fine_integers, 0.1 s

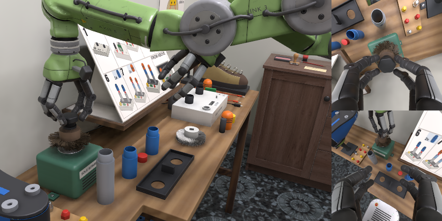R 472 109 264, 56 28 -78, 45 -90 0, 64, tips 18 -40 147, 18 40 147, -18 40 147, -18 -40 147. L 674 232 185, 0 0 -100, 43 90 0, 31, tips 19 23 146, 18 -23 146, -18 -24 146, -18 24 146. Base. Camera 239 798 492, 30 -88 -38, -93 -35 7
47208,10948,26397,-27519,-6473,-9691,6374,1842,-3988,14664,1842,3987,14681,-1842,3984,14681,-1842,-3982,14682,67398,23170,18522,-6858,-30631,40,3086,1864,2344,14595,1842,-2342,14595,-1842,-2386,14601,-1842,2403,14613,0,0,0

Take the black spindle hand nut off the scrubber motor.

47209,10949,26397,-27519,-6472,-9689,6419,1842,-4008,14666,1842,4016,14684,-1842,4016,14684,-1842,-4014,14684,67345,23126,18552,-14623,-27764,46,3347,1864,2501,14665,1842,-2456,14695,-1842,-2445,14700,-1842,2434,14608,0,12,2
